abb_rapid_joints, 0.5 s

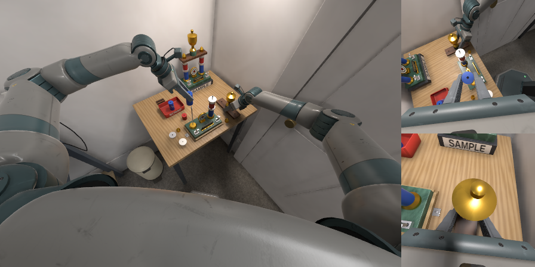R joints 64 24 -91 68 69 -39 3, 771 -69 19, 37 38 -85, 71 -70 0, 57. L joints 71 51 -70 120 80 -70 3, 581 146 274, 23 -44 -87, -89 -45 -1, 33. Torso joints 820. Base. Camera 124 12 728, 50 9 -86, 17 -99 0
T_ROB_R: MoveAbsJ [64.2,23.5,-90.5,68.2,69.3,-39.3,3.5], vmax, fine, tool0;
T_ROB_R: g_MoveTo 57.1;
T_ROB_L: MoveAbsJ [70.8,50.6,-70.4,119.6,79.5,-70.0,2.9], vmax, fine, tool0;
T_ROB_L: g_MoveTo 32.7;
Set_torso [819.6];
Set_base [0.0,0.0,0.0];

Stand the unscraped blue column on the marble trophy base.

T_ROB_R: MoveAbsJ [64.2,23.7,-90.5,68.5,69.2,-39.3,3.7], vmax, fine, tool0;
T_ROB_R: g_MoveTo 47.0;
T_ROB_L: MoveAbsJ [70.2,50.2,-70.8,121.1,79.2,-69.5,3.5], vmax, fine, tool0;
T_ROB_L: g_MoveTo 0.0;
Set_base [0.0,-0.1,0.0];
